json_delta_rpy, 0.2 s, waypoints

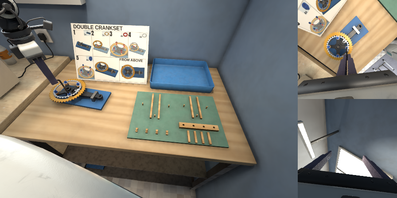R 385 -15 1883, 63 71 32, 44 2 -90, 128. L 373 556 1016, 0 0 -100, -41 -91 -1, 5. Base. Head 22 48. Camera 143 30 1359, 62 26 -74, 38 -92 0

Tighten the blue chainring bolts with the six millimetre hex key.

{"right": {"position": {"x": -0.7, "y": 0.4, "z": 0.5}, "rotation": {"roll": 0.3, "pitch": 0.8, "yaw": -0.3}}, "left": {"position": {"x": 0.6, "y": 1.6, "z": 0.0}, "rotation": {"roll": 0.0, "pitch": 0.0, "yaw": -5.0}, "grip": 0.01}}
